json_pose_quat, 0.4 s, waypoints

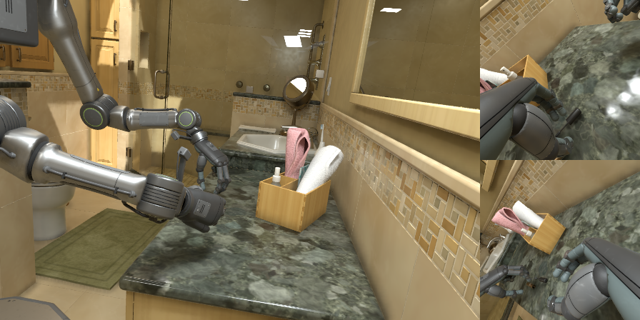R 650 84 143, -37 89 -25, 89 27 -36, 33, tips 18 30 148, 28 81 149, 8 81 149, -12 48 79, -26 47 71. L 621 353 82, 0 0 -100, -95 30 0, 39, tips 18 -28 148, 28 -84 149, 8 -84 149, -12 -48 79, -26 -46 71. Camera 831 -727 453, -11 97 -23, 99 13 10
{"right": {"position": [0.650, 0.084, 0.143], "rotation": [0.563, -0.556, -0.564, -0.237], "gripper": 0.033, "thumb": [0.018, 0.030, 0.148], "index": [0.028, 0.081, 0.149], "middle": [0.008, 0.081, 0.149], "ring": [-0.012, 0.048, 0.079], "little": [-0.026, 0.047, 0.071]}, "left": {"position": [0.621, 0.353, 0.082], "rotation": [0.001, -0.591, 0.806, -0.001], "gripper": 0.039, "thumb": [0.018, -0.028, 0.148], "index": [0.028, -0.084, 0.149], "middle": [0.008, -0.084, 0.149], "ring": [-0.012, -0.048, 0.079], "little": [-0.026, -0.046, 0.071]}}

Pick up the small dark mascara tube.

{"right": {"position": [0.755, 0.089, 0.238], "rotation": [0.453, -0.626, -0.565, -0.292], "index": [0.028, 0.080, 0.149], "little": [-0.025, 0.047, 0.071]}, "left": {"position": [0.622, 0.388, 0.068], "rotation": [-0.008, -0.662, 0.749, 0.006], "gripper": 0.026, "thumb": [0.018, -0.034, 0.147], "index": [0.028, -0.079, 0.149], "middle": [0.007, -0.080, 0.149], "ring": [-0.012, -0.048, 0.078], "little": [-0.025, -0.047, 0.071]}}
